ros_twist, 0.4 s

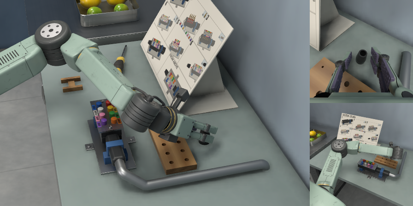R 888 -121 44, 72 32 -61, 51 -85 16, 50. Camera 521 -1103 905, 19 78 -60, 97 -24 0

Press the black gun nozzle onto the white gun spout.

twist: {linear: {x: 0.015, y: 0.008, z: -0.012}, angular: {x: 0.00, y: 0.00, z: 0.00}}
gripper: {position: 0.010}
